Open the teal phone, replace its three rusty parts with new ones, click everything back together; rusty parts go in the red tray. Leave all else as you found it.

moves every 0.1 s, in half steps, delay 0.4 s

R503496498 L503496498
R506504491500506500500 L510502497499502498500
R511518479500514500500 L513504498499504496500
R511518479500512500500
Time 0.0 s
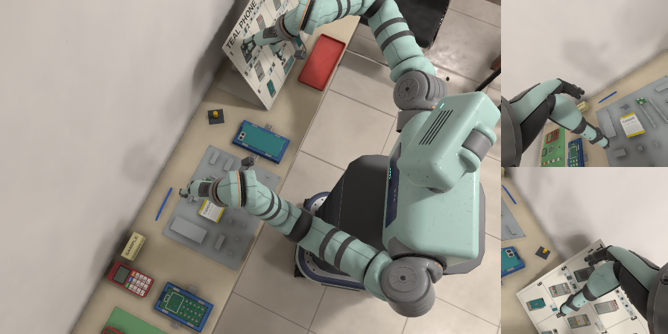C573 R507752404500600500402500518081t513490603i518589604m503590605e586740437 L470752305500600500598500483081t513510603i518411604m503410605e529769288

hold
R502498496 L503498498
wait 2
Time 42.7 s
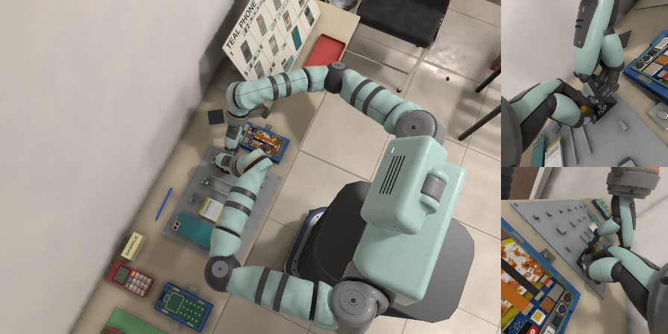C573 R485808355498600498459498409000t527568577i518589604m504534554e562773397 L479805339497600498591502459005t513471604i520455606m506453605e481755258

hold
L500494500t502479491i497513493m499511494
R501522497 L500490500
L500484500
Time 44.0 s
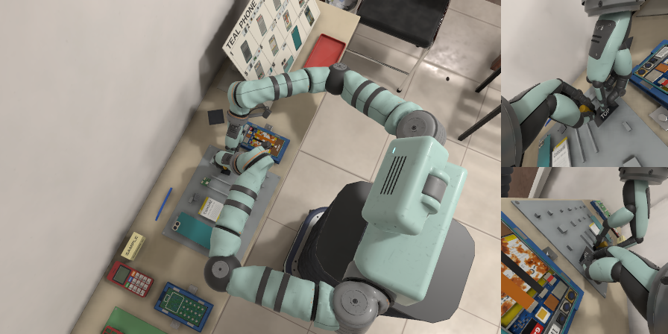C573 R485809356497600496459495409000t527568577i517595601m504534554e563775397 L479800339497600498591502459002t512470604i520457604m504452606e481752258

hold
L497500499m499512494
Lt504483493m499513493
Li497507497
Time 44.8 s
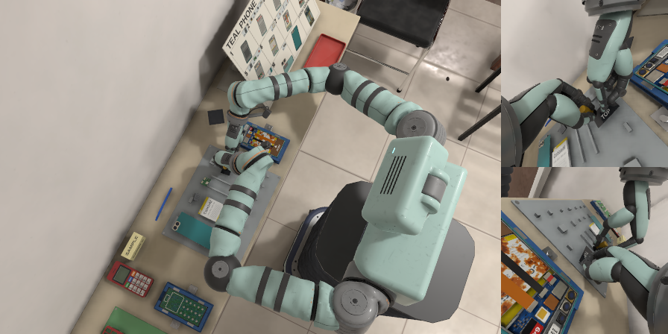C573 R485809356497600496459495409000t527568577i517595601m504534554e563775397 L479800339497600498591502459004t512470604i520457604m506451606e481752258

R510454511509512496500
R526442527505526497500 Li498506497
R546452536502534499500t500501499 L516488501
R557470535500534500500 L533478509t501484494i498507497
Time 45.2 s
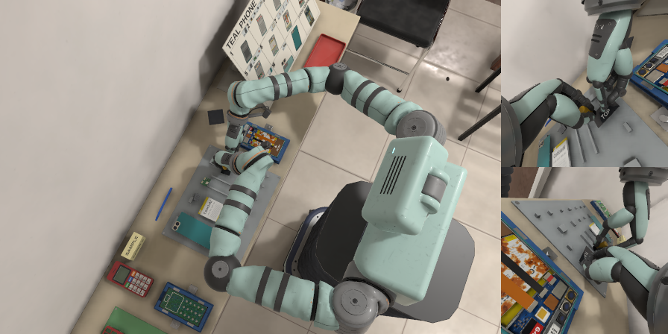C573 R485809356498600496459496409000t527568576i517595602m504534554e563774397 L479801339497600498591502459003t512470604i519457605m504451606e481752258

R562484532500534500500 L553478517500502500500
R566490531499536498500 L575488526501502497500
R570492531499536498500e580490533 L588496531501502497500
R572492530499536498500 L591498532501502497500
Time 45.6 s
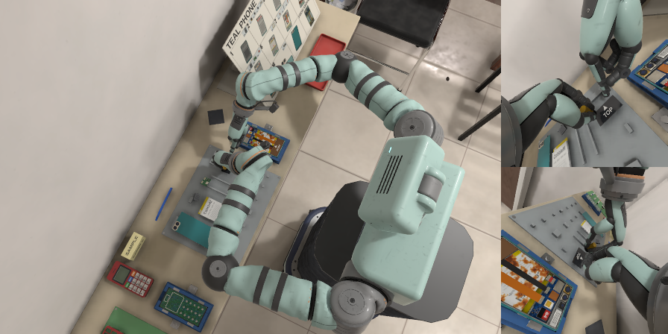C573 R488800360499600500447500415000t526567577i518588604m504534554e569768405 L478800339497600498591502459004t514471604i520457605m505452606e481751259

R574492529499536498500 L590498530501502497500
R574490529500536500500 L586498527503502496500t502482493m499513493
R574492529499536498500 L573504523503502496500t502481492i498508496m499514492
R573492527501534497500 L552512515t502479491
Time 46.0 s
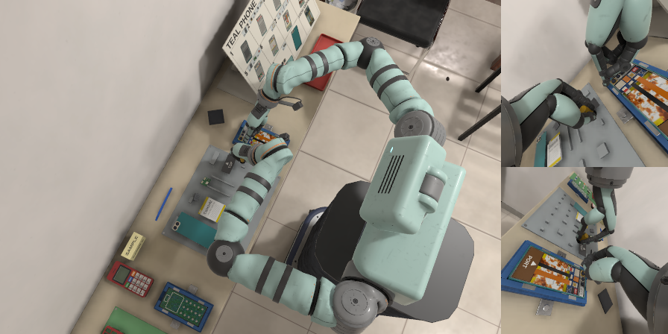C573 R504797368499600500423499436000t526567576i518588604m504534554e587765413 L494797345498600498591501458004t513471604i520457605m506452606e484748268

R565494524501532497500 L530512508
R552494521499526498500 L512504501i498506498m496513493
R535494512500516500500 Lt503485495i499502500m496511495
R515496504 Lm497513493
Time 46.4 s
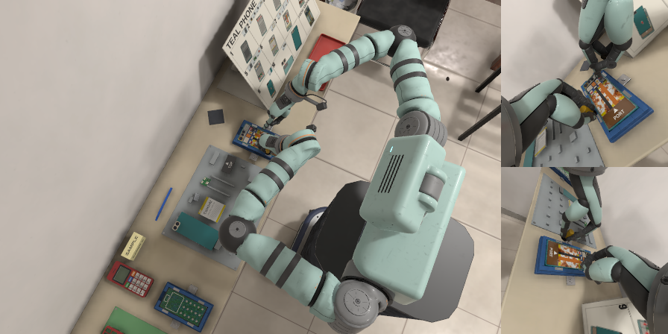C573 R521795375499600500408499460000t526567576i518588604m504534554e608757417 L513798351499600500590500457004t513471604i520458605m507452606e491746280

Li498503498
R499498498499500498500 Li498504498
hold
hold
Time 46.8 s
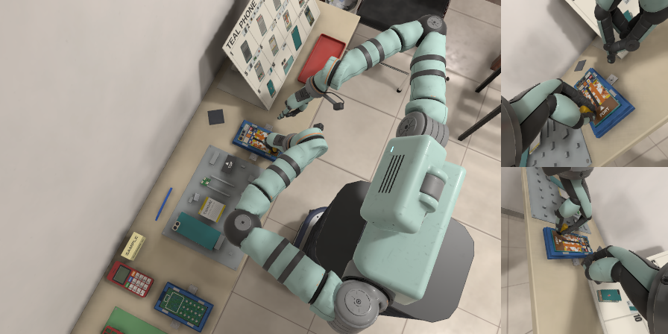C573 R532795380499600500402499478000t526567576i518588604m504534554e622745416 L517800353500600500590500457003t512471604i520458605m506451606e493747283

hold
hold
L503498496
Lt503484494m498513493
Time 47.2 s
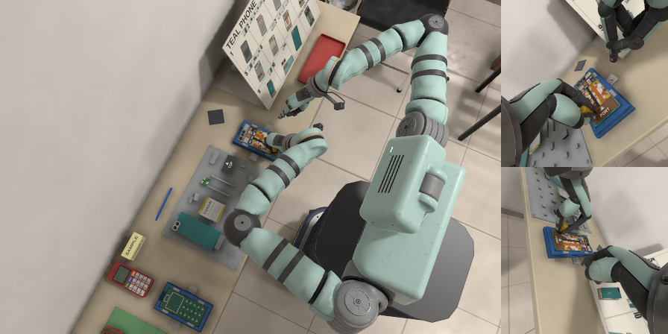C573 R533795380500600500402500479000t526567576i518588604m504534554e622745416 L516800353500600500590500457004t513471604i520458605m507451605e493747283

L503496496
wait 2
L501506497500502500500
L499512498
L499512498
L501508497
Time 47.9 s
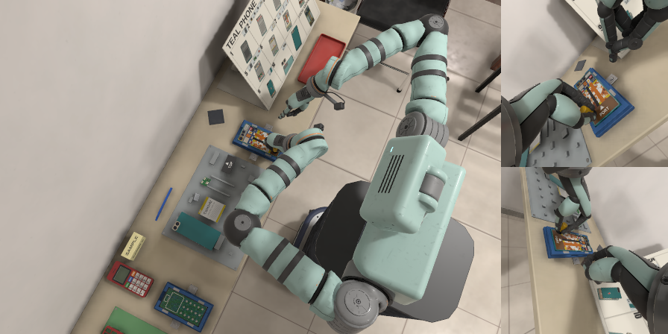C573 R533795380500600500402500479000t526567576i518588604m504534554e622745416 L517800352500600500590500457004t513471604i520458605m507451605e493747283

L501506497
L501506497
Lt503481493m497514492
Lt503479492i498504498m497515492
